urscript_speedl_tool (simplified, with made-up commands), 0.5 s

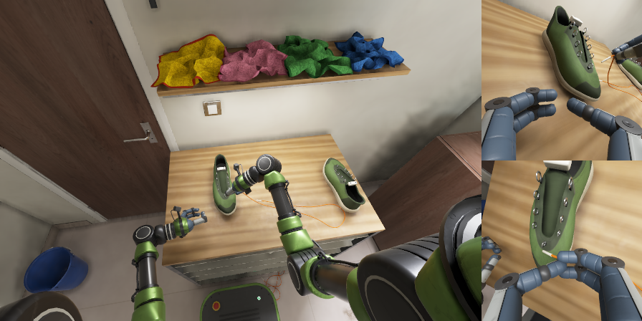R -24 793 420, -30 94 16, 83 18 52, 0, tips 0 -2 126, 12 3 129, -12 2 129. L -171 839 346, 50 50 71, 85 -41 -32, 13, tips 0 16 129, 12 -15 131, -12 -15 131. Base. Camera 1787, 0 80 60, 100 0 0

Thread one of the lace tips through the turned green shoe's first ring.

right: speedl(in_tool([-0.002, -0.003, 0.018, 0.00, 0.00, 0.00]), a=5)
right: rq_move(255)
right: set_thumb([0.000, 0.000, 0.000])
right: set_index([0.000, 0.000, 0.000])
right: set_middle([0.000, 0.000, 0.000])
left: speedl(in_tool([0.000, 0.000, 0.000, 0.00, 0.00, 0.00]), a=5)
left: rq_move(228)
left: set_thumb([0.000, 0.000, 0.000])
left: set_index([0.000, 0.000, 0.000])
left: set_middle([0.000, 0.000, 0.000])
set_base([0.000, 0.000, 0.000])
